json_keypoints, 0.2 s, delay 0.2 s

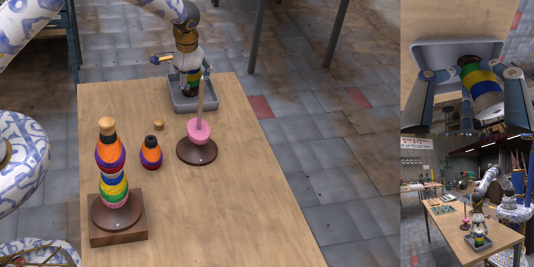R 657 29 856, 22 18 -96, 74 61 28, 45, tips 0 -21 145, 32 15 146, -31 15 146. Base. Camera 46 -844 1610, 45 59 -67, 82 -56 6
{"arm": {"points": [631.1, 6.8, 970.9, 633.0, 9.0, 846.6, 680.9, 48.3, 864.9], "thumb": [0.0, -20.9, 145.0], "index": [31.6, 15.4, 146.3], "middle": [-31.3, 15.4, 146.1]}, "base": [0.0, 0.0, 0.000]}

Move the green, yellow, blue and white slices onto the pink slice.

{"arm": {"points": [631.5, -14.2, 1053.4, 638.5, -6.4, 931.3, 672.7, 26.8, 945.5], "thumb": [0.0, -14.3, 142.4], "index": [16.0, 9.9, 141.4], "middle": [-15.4, 10.2, 141.1]}, "base": [-0.1, -0.1, 0.000]}
